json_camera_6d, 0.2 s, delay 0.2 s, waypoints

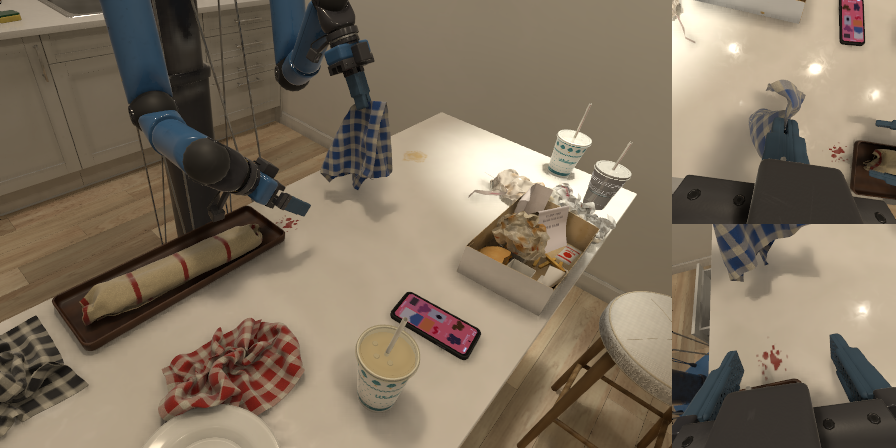R -102 -57 904, 50 21 84, 69 50 -53, 94. L 59 -264 944, 32 92 24, -68 40 -61, 2. Base. Camera 1560, 9 -77 -63
{"right": {"position": [-0.102, -0.057, 0.904], "rotation": [0.532, -0.840, -0.107, 0.687, 0.502, -0.526], "gripper": 0.094}, "left": {"position": [0.059, -0.264, 0.944], "rotation": [0.660, -0.030, -0.751, -0.680, 0.402, -0.614], "gripper": 0.002}, "base": [0.000, 0.000, 0.000]}

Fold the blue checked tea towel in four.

{"right": {"position": [-0.102, -0.057, 0.904], "rotation": [0.532, -0.840, -0.107, 0.687, 0.502, -0.526], "gripper": 0.094}, "left": {"position": [0.050, -0.283, 0.944], "rotation": [0.640, -0.088, -0.763, -0.674, 0.411, -0.614], "gripper": 0.004}, "base": [0.000, 0.000, 0.000]}
